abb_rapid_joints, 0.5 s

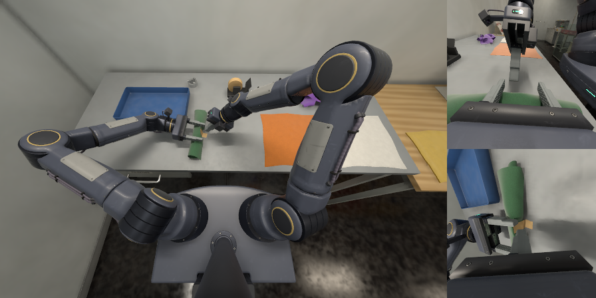R joints -18 41 3 108 37 26 -7, 435 73 910, 6 64 -77, -8 -76 -64, 0. L joints 56 62 52 103 9 54 64, 420 104 906, -9 -97 -24, -100 9 0, 70. Torso joints 496. Base. Head 0 63. Camera 36 1 1489, 45 0 -89, 0 -100 0
T_ROB_R: MoveAbsJ [-18.2,41.1,3.1,107.5,37.0,25.6,-7.5], vmax, fine, tool0;
T_ROB_R: g_MoveTo 0.0;
T_ROB_L: MoveAbsJ [56.5,61.7,51.6,103.2,8.8,54.0,64.2], vmax, fine, tool0;
T_ROB_L: g_MoveTo 70.4;
Set_torso [495.7];
Set_base [0.0,0.0,0.0];
Set_head [-0.1,63.0];

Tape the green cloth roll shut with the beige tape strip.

T_ROB_L: MoveAbsJ [56.1,61.9,51.5,103.4,8.8,53.4,64.2], vmax, fine, tool0;
T_ROB_L: g_MoveTo 70.3;
Set_base [0.1,0.0,0.0];
